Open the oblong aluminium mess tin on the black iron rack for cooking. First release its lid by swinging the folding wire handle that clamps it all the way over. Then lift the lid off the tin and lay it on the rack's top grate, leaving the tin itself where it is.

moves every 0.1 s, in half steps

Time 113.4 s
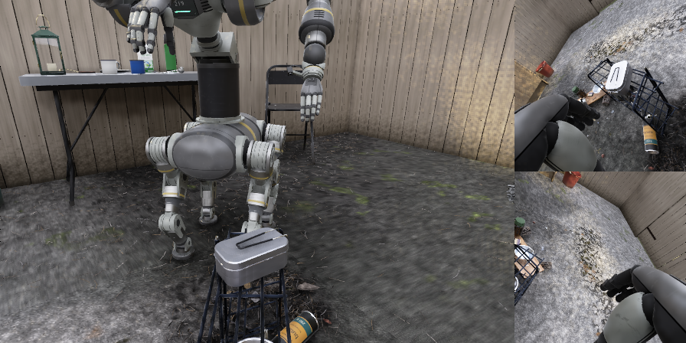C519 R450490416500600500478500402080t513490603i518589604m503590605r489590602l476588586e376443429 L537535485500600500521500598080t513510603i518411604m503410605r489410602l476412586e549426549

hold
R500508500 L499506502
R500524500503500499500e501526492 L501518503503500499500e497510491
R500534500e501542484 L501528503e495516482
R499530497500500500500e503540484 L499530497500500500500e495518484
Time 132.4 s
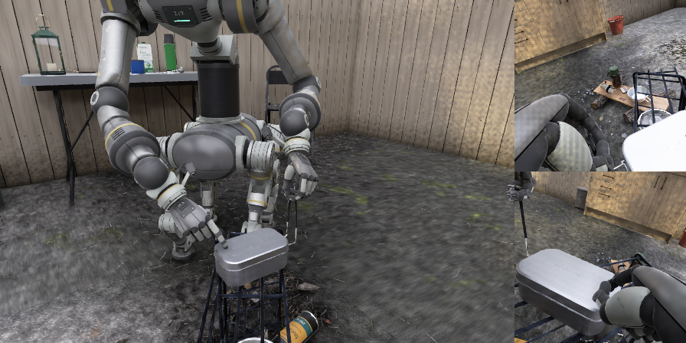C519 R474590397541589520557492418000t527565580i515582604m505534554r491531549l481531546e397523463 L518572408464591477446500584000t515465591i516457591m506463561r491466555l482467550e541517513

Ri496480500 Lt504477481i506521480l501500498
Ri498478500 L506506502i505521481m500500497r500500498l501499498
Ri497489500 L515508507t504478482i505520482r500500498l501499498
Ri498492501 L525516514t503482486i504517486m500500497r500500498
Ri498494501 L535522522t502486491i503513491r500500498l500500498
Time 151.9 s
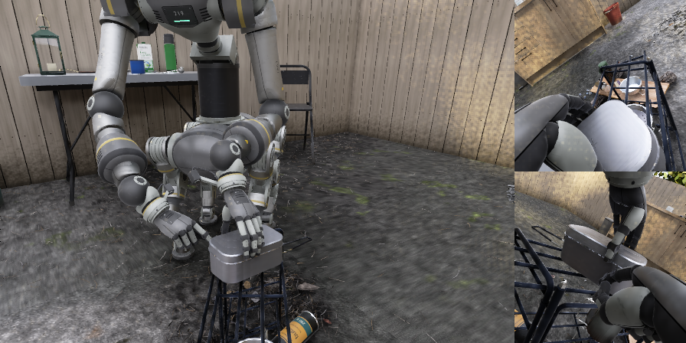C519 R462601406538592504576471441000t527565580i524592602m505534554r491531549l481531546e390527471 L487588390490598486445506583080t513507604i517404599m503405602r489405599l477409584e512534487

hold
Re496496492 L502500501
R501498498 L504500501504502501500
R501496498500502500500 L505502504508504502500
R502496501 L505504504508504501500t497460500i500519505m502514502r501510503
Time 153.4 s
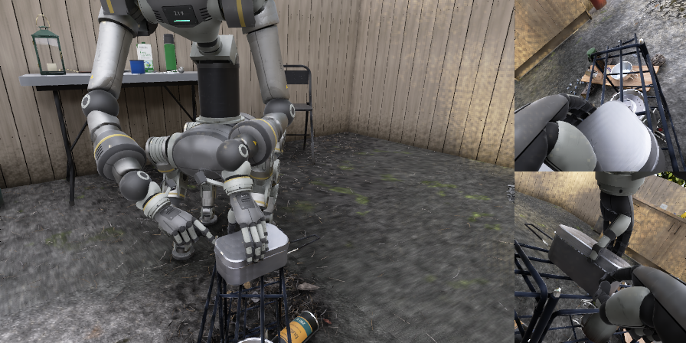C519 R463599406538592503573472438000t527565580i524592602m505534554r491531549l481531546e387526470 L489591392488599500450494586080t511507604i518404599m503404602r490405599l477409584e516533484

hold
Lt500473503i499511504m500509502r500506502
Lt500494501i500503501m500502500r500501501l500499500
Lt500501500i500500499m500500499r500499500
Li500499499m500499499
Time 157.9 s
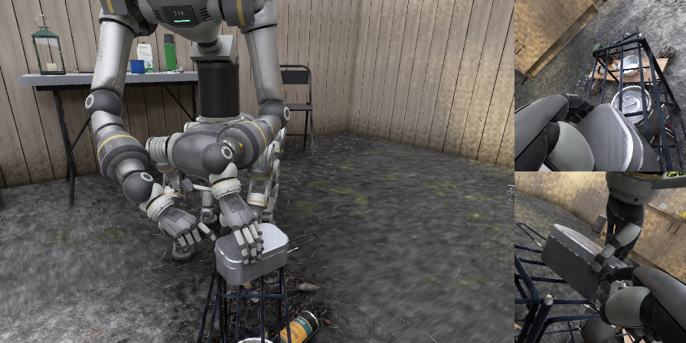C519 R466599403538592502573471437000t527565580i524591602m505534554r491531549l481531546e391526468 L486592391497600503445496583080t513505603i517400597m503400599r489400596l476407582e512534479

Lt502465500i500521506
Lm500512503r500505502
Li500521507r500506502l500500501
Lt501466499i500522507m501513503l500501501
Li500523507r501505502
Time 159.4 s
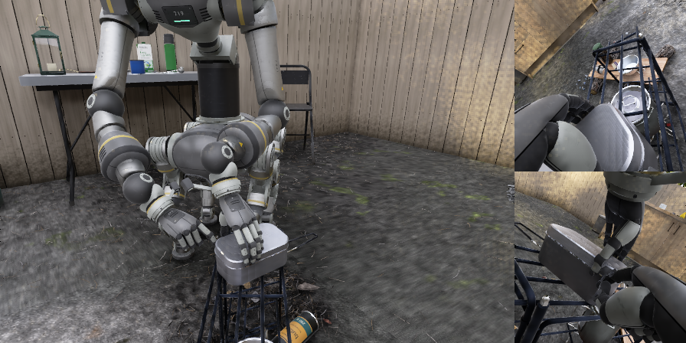C519 R466599402539592502573471438000t527565580i524586604m505534554r491531549l481531546e392525467 L486592391497600504445495583080t514503604i517400598m503400599r489400596l476409583e512534479

R509500490 L493500508
R508500490i499512496 L493500508503502503500
Ri499514495
Ri499516495 L492500506503500503500
R506500494i498517494 Lt498468498i500526508m501516504r501507503
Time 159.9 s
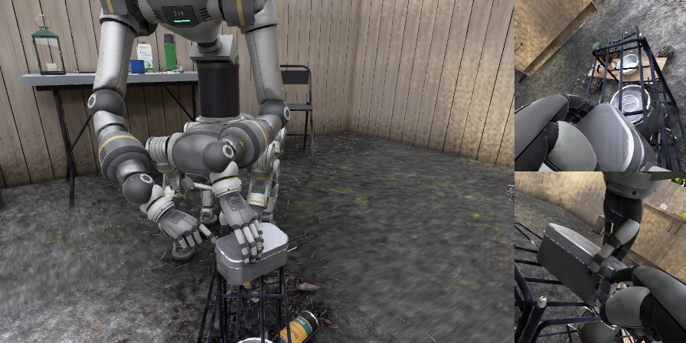C519 R467599401539592502573471438000t527565580i524583605m505534554r491531549l481531546e393525467 L486591391496600504444494583080t514502605i517399597m503399599r489399596l476409583e512534479

Ri498518493
Ri498519492
Ri498520492
Ri498521491
L491500508
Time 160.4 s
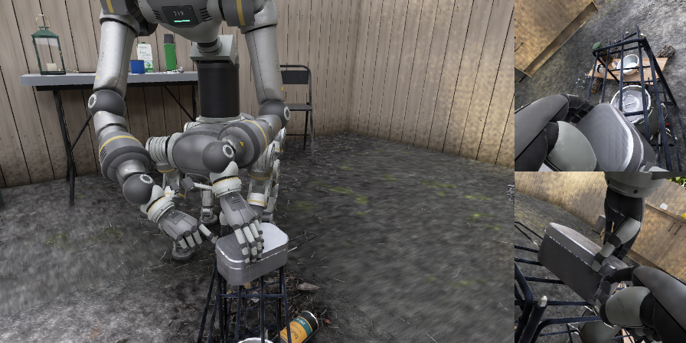C519 R466599401538592503573471438000t527565580i524585604m505534554r491531549l481531546e393525467 L486591391496600504444494583080t514501605i517398597m503399599r489399596l476409583e512534479

Ri498521491 L491498508503502505500
Ri498522490 L491498508502502507500t497469498i501528508m502518504r501508503
R506498494i498523489 L491496508501502509500
R506498496i499524489 L491494508501502509500
Ri499523489 L491494508501502509500
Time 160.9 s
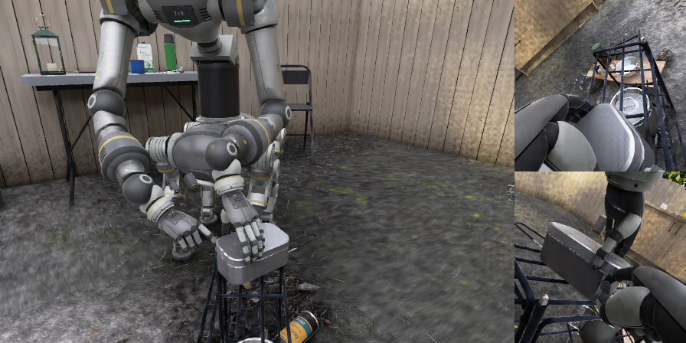C519 R466599402538592503573471438000t527565580i524590603m505534554r491531549l481531546e393525467 L487590391491600502444493583080t512501605i517398597m503399599r489399596l476409583e513534480

Ri499523488 L491496508501502509500
Ri498521488 L491498510
Ri498519489
L489500509503502503500
hold
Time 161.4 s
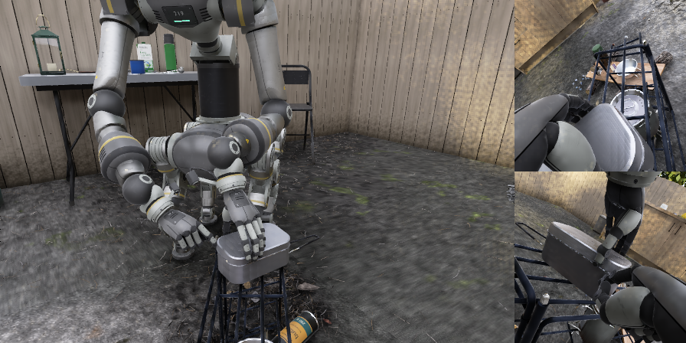C519 R466599402538592503573471438000t527565580i524591603m505534554r491531549l481531546e393525467 L487589391490599501444493583080t512501605i517398597m503398599r489398595l476409583e514534481

Ri499522485
hold
L487502508t500471498i500529508r501510504
R508494496i498518488 L487504508t503467497i500525507m501516503r501506503
R504494501i498520486 L487506506506502502500
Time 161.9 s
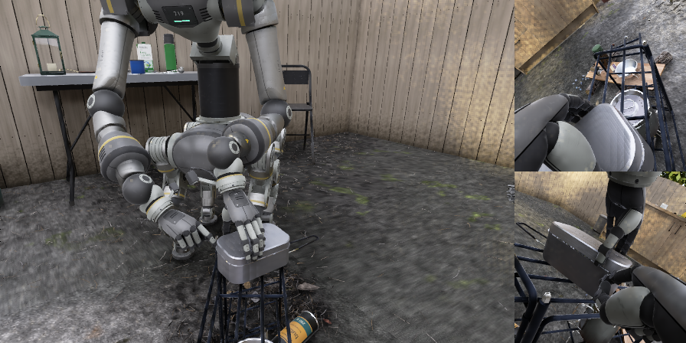C519 R466599403538592503573472438000t527565580i523594602m505534554r491531549l481531546e392526467 L487589391490599501444493583080t512500605i517398597m503398599r489398595l476409583e514534481

R503494505i499519487 L488506505
R502496507i500514490 L491506503504502501500
R501498509i501515489 L492506504504502501500
R503504511i501510492 L493508502504502499500
R505508512i502510491 L494508500t501466497r500506502
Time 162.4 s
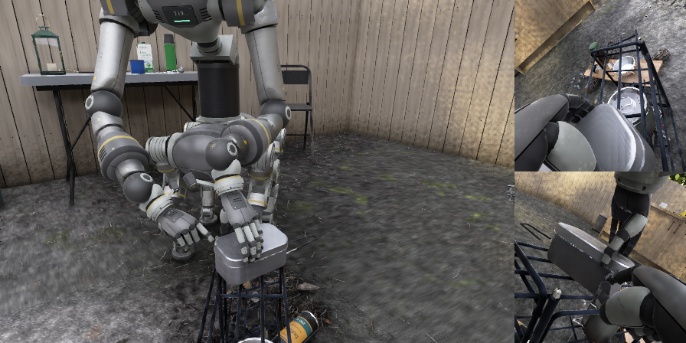C519 R465600405538592502572472437000t527565580i520600599m505534554r491531549l481531546e390526470 L486590391491599504445491583080t512502604i518400597m503399599r490399596l476409583e513534480

R507510511i505506494 L494508498503500499500
R508508507i503506494
R510506503i503502497 Lt502464497i500522507m500513503r500504502
Ri503499499
Ri504502499
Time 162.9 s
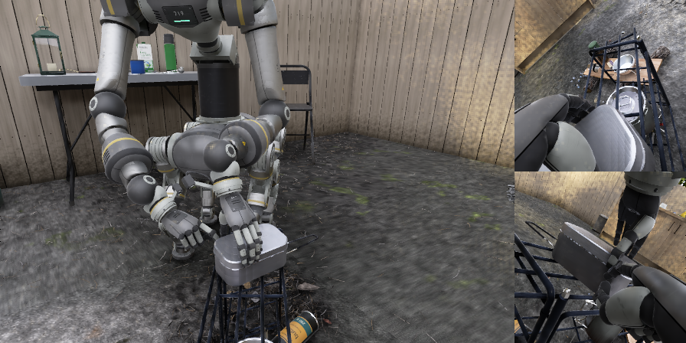C519 R466602407538592502572471437000t527565580i524601595m505534554r491531549l481531546e392527471 L485591390491599505445491583080t511503604i518400598m503400599r489400596l476409583e512534479

Ri504501500
Ri503500501 Lt504464497i499521506
R500500500i502499501 Lt503472500i499516506m500510503r500503501
R494500506i501499502 Lt501491501i500505502m500503501r500501501
R489500513i501498502 Lt500501500i501500500m500499500r500499500
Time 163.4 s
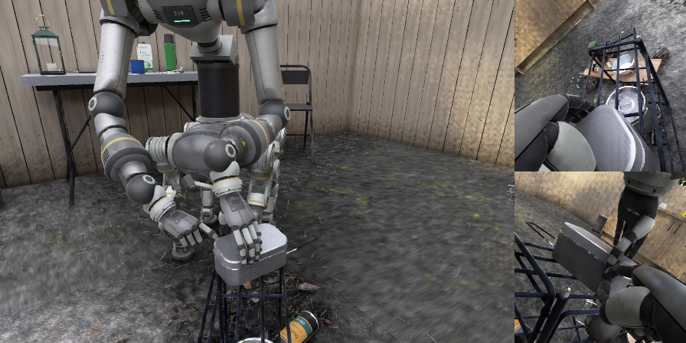C519 R465602407538592502572471437000t527565580i527600597m505534554r491531549l481531546e391527471 L485591391491599505445491583080t511504604i518400598m503400599r489399596l476409583e512534479

R489502513i500496503 L500500500500500500500i500499499m500499499r500499499l500499499
R493502508i498494503 Lm500499499r500499499l500498499
R497504503i498495503 L502502501502502501500t500499500i500499499r500499499l500498499
R503504499i498496502 L504504501504504499500t500501501i500497498m500497498r500497497l500497498
R506504496 L506504502504506499500t501507499i500493495m500494495r500494495l500495496
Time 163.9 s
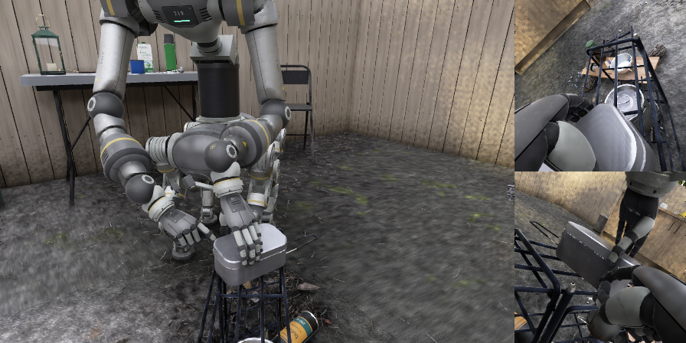C519 R464602409538592502572471437000t527565580i525593601m505534554r491531549l481531546e389528473 L485592391491599508447489584080t511507604i518397595m503397597r489396593l476405581e513534478

R506504494 L506504502503506499500t502515494i500492493m500492493r500492493l500494494
R509502492 L503504503503506499500t502520489i500495495l499494494
R509500490 L503504503504506499500t500516489i500498498l498494493
R507500492 L504504501504506499500t499508494l499495495
R504500493 L504504501504506499500t500502498l499498497
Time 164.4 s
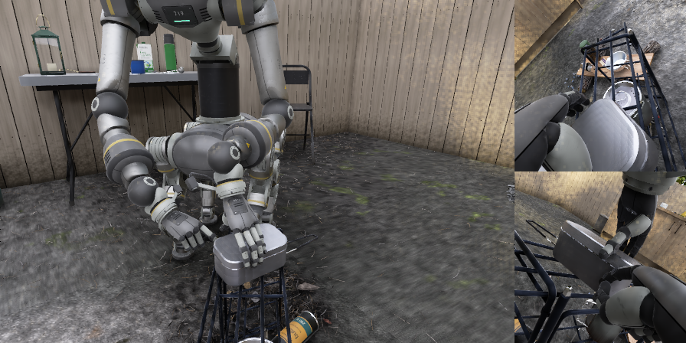C519 R466603407538592502573471437000t527565580i524593602m505534554r491531549l481531546e393527471 L487593392493599511452487587080t512528593i518390590m503390591r489389587l475397573e514533478

Ll500499499
hold
hold
R503500497 Lt500498501i500503503m500503503r500503503l501502502
R504500493 L497500501t500497502i500505504m500505504r500505504l501504505
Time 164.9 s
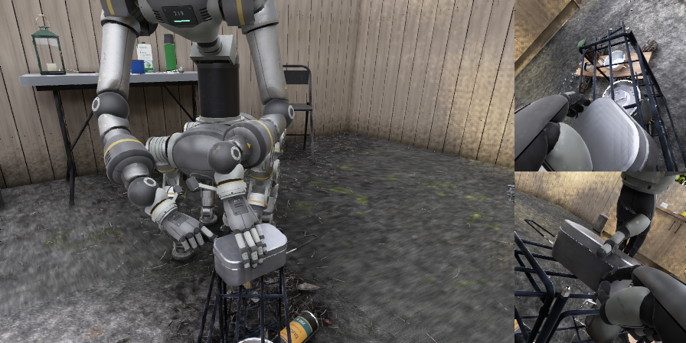C519 R467603406538592502572472437000t527565580i524593602m505534554r491531549l481531546e394527471 L487593392493599512453486587080t512527593i518392591m503391592r489391589l475398574e515533477

R504498493 Li500505504m500505504r500504504
Li500505504m500505504r500504504l501503503
R503500499 Li500499500m500504504r500504504l500504504
Lt500499501i500499500m500505504r500506504l500504504
Lt500498501i500500499m500505503r500506504l500504504
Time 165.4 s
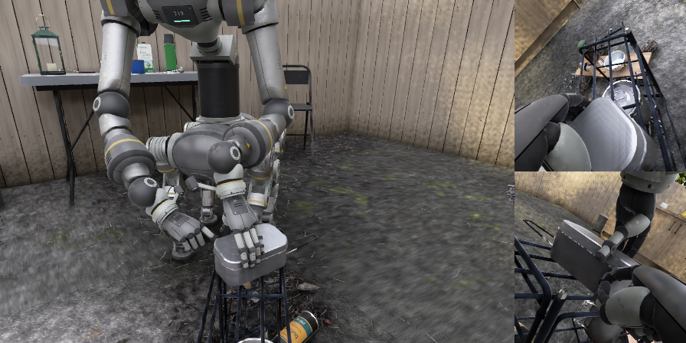C519 R467603405538592502573471437000t527565580i524591602m505534554r491531549l481531546e395527470 L486593392493599512453486587080t513524595i518393593m503398598r489398595l476404580e515533478

R501500498 Lt500497502m500501500r500506504l500505503
Ri500501500 Lt500497502r500501500l500504503
Lt500497502l500504503
Ri499502500 Lt500497502i500499500r500499499l500505504
R503500497i499503499 Lt500497502l500504503
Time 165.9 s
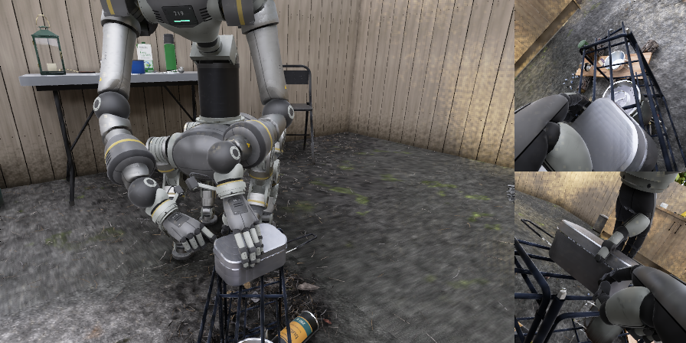C519 R467603405538592502573471437000t527565580i524590603m505534554r491531549l481531546e395527470 L487592392493599512453486587080t512520598i518394593m503398598r489399596l476408583e515533477

Lt500497502i500499500l501506504
Lt500497501l501507504
R501502496i500505498 Lt500498501
hold
Ri500506498 L499504502l500504502
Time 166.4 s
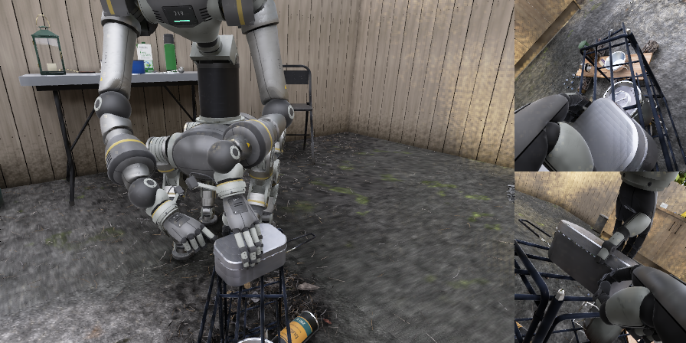C519 R468603404539592502573471437000t527565580i524589603m505534554r491531549l481531546e396527469 L487592392494599512453487587080t512517600i518393593m503397598r489399596l476410585e515533477

Ll500503502
Ri500507497 Lt500499500
R503500497i500507497 Lt500495501i500506503m501503501r500502501l500495496
Ri500507497 Lt501480504i499513506m501508502r501504502
Ri500508497 Lt502465504i499519508m501512503r501506502
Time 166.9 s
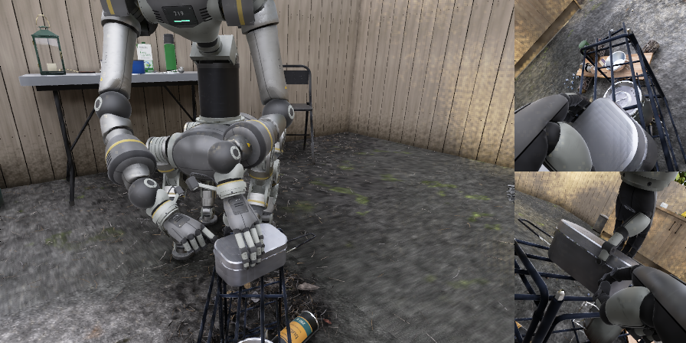C519 R468603404538592502573471437000t527565580i524590603m505534554r491531549l481531546e396527469 L487592391493599511453487587080t513505603i518397595m503399598r489400596l476406581e515533477

Lt502464502i499520508m500512503r501506502
Li500520507m500512503r500506502
Ri500509496 Lr500505502
Lt502470499
Ri500510496 Lt501469499m501513503
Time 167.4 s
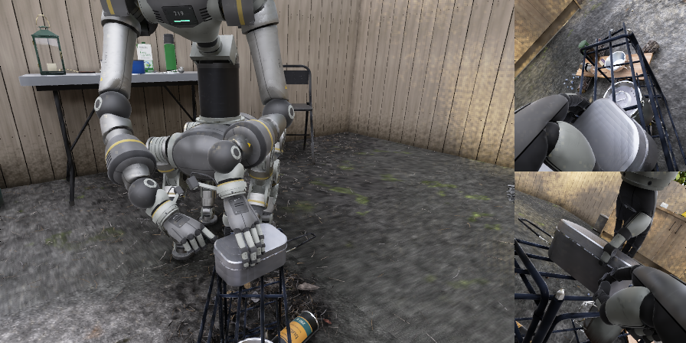C519 R468603404538592502573471437000t527565580i524590602m505534554r491531549l481531546e396527469 L487592391493599512453486587080t513502604i517398595m503400598r489401596l476405580e515533477

Li500520507
hold
Ri500510496
Ri500511495
L497500503501500504500
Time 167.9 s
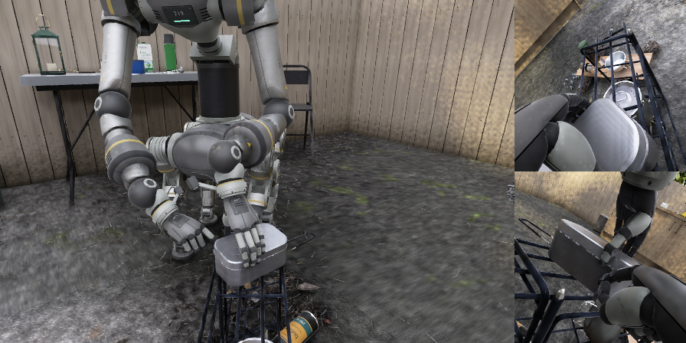C519 R468603404538592502573471438000t527565580i524591603m505534554r491531549l481531546e396527469 L487592391493599512452486587080t513502604i517398595m503400598r489401596l476405580e515533477

L497498503500500506500
Ri500511495 L497494503500500506500
Ri499511495 L496492505499500508500
L497492503499500508500
R503500497 L495494503500500506500
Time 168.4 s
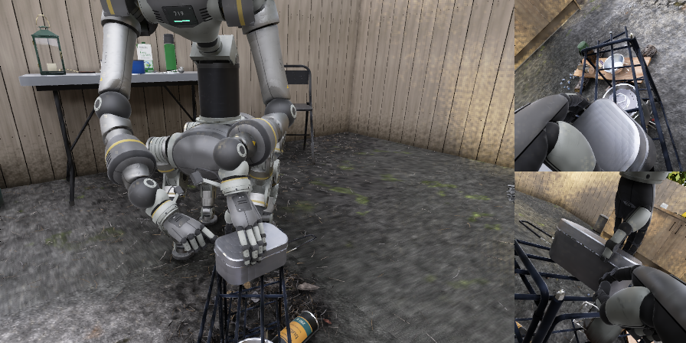C519 R468603404539592502573471438000t527565580i524593602m505534554r491531549l481531546e396527469 L487591391487599510453485587080t513502604i517398595m503400598r489401596l476405580e517533479

L494496504503500505500
L494498504503500505500
Lt500470499r501506502
hold
hold
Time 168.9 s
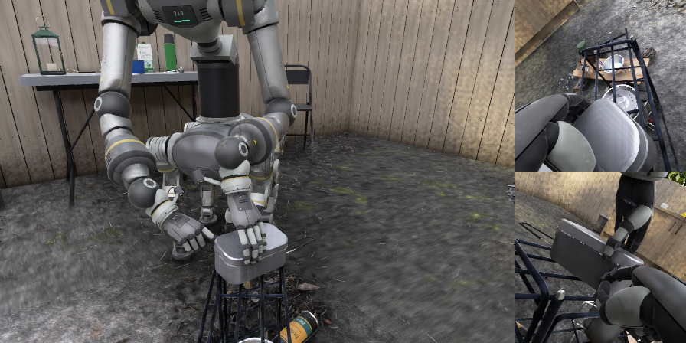C519 R468603404539592502573471438000t527565580i524593602m505534554r491531549l481531546e396527469 L487590391486598510453484587080t513502604i517398595m503400598r489401596l476405580e517533479

R504500495 L494498504505500504500
R504500493 L494498506507500504500
L494496506508500507500
R506500494 L494496506508502507500
R507500492i497510495 L492496504508502507500
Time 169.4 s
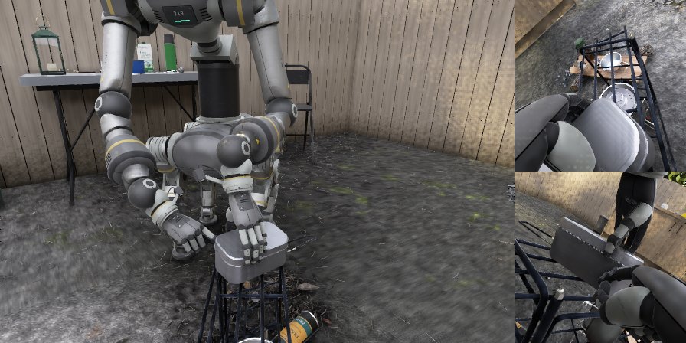C519 R468603404539592502573471438000t527565580i526591602m505534554r491531549l481531546e397527469 L487589391483598513454480586080t512501605i517397595m503399598r489400596l476405580e517532478

L492496504508500507500t500471499i500522508m501515504r500506503
Ri496511495 L494498506508500507500
L494498506
Ri496512495 Lt501472499r500508503
Ri496512495
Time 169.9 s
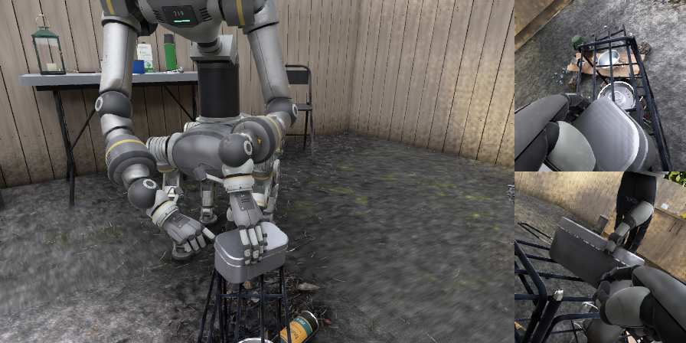C519 R468603404539592502573471438000t527565580i525590602m505534554r491531549l481531546e397527469 L487589391481597515454478586080t513501605i517397594m503399598r489400596l476405580e518532477

Ri496513495
Ri496513495
Ri496514494
L492498506503502505500
Ri496514493 L494494506501500509500
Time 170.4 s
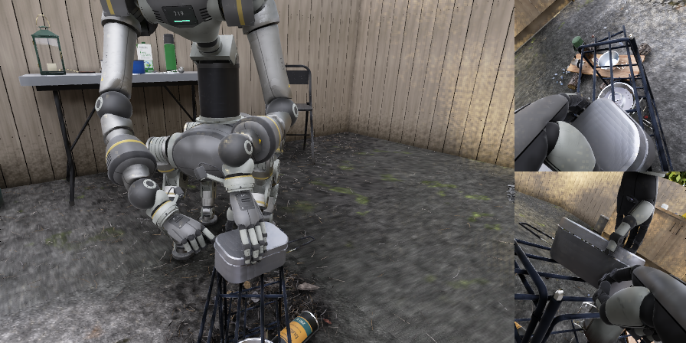C519 R468603404539592502573471438000t527565580i524591603m505534554r491531549l481531546e397527469 L487589391480597514454478586080t513501605i517397594m503399598r489400596l476405580e518532478

L494492506503500511500
Ri496514493 L494492506503500511500
R506500494i497515493 L494494506501500509500
L493494508501500509500
hold
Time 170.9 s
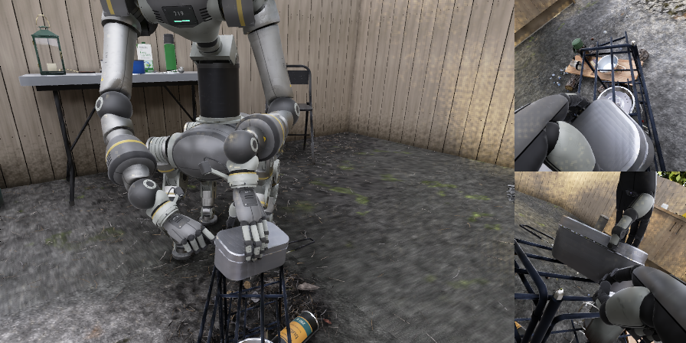C519 R468603404539592502573471438000t527565580i523592603m505534554r491531549l481531546e397527469 L488587391475596512454478586080t512501605i517397594m503398598r489400596l476405580e519532479

Ri498515492 L491500508504502506500
hold
Ri499515492 Lt500473499m501517504r501509504
L492500506
hold
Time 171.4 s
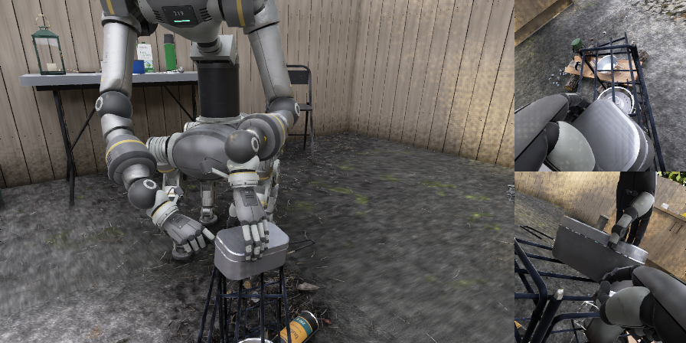C519 R468603404538592502573471438000t527565580i523592602m505534554r491531549l481531546e397527469 L488587391474596512455477586080t511501605i517397595m503399598r489400596l476405580e519532480

Ri499515492
R503498499 L491502508503500503500i500523508r500510504
R499498504 L491504508502500501500
R498498508i500514493 L491506508501502498500
R497496510 L492506506499502497500
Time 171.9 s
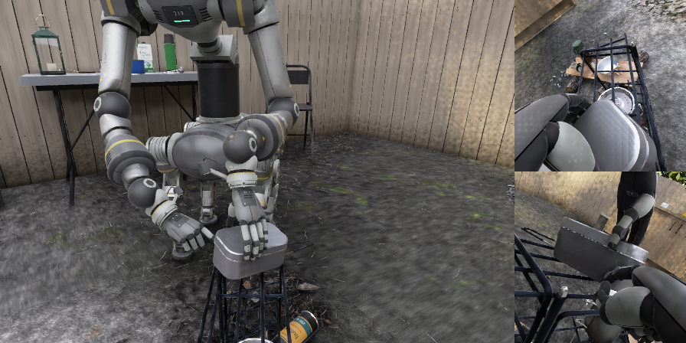C519 R467603406538592503573472438000t527565580i523595600m505534554r491531549l481531546e395527470 L487587391476597510455480587080t511503604i517399596m503400599r489402597l476405580e519532480

R495496509i501513493 L494506504495500496500t502471499i500520507m501514503
R495498509i501510495 L497506503493500496500
R495500509i501507497 L497508501494500494500t502468499i500522508m501515504l500501501e500500506
R493500508i501504498e485498501 L497508501492498493500t501466498l500503503
R493500508i501501500 L498506499492498493500
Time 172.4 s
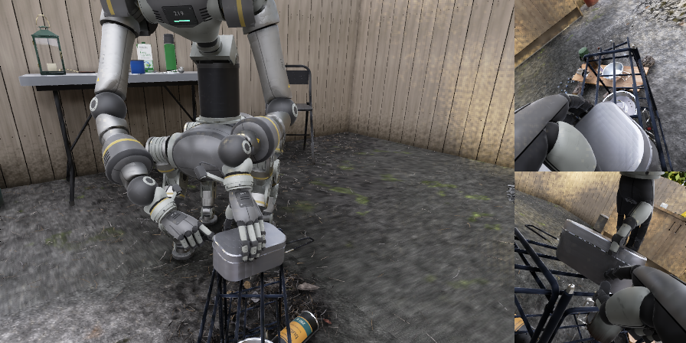C519 R465603408538592502573471437000t527565580i524605596m505534554r491531549l481531546e392527472 L487589391482598503453489587080t513506603i518402598m503404601r489405599l476407582e518532482

R495500509i501497502 L500504500491500495500t500464499i499519506m500512503r500504502
R495500509i500490505 L501502498491500495500
R496500505i499489505 L500502500493500496500
Lt500462498i500518505m501511502r500505502
Ri500497501
